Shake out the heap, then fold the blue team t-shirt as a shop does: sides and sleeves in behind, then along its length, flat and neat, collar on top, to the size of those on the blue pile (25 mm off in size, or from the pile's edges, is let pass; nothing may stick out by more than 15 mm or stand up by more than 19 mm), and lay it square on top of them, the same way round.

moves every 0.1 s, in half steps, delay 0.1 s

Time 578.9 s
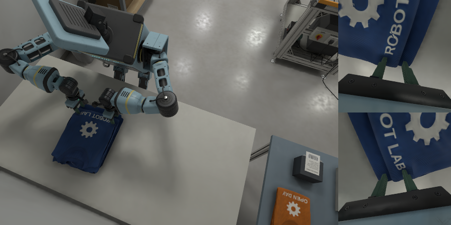C565 R377774380495599486469485406041e309707414 L429774364496599486529515595041e505704356

R500520502 L500520502
L502506502500500500500
hold
hold
R498502500500500500492 L500502498500500500492
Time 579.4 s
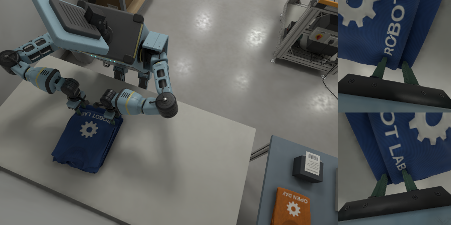C565 R377778380495599485469484406041e309709414 L429778365495599485528516595041e505707355

R499502496500500500485 L499502496500500500485
R499502496500500500500 L499502494
R499502496500500500490 L499502496500500500490
R497502494498500502490 L499502494498500500490
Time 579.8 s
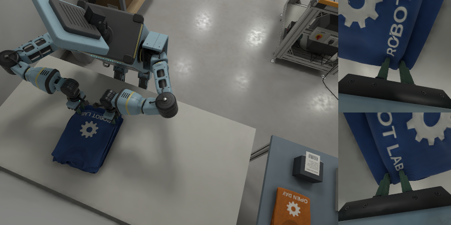C565 R377777380495599485469484406026e309709414 L429777364495599484528516594026e505707355

R497504494498500502494 L499504492498500500494
R497504494 L499504490
R497504492500500500494 L499506490500500500494
R497504492 L499506492
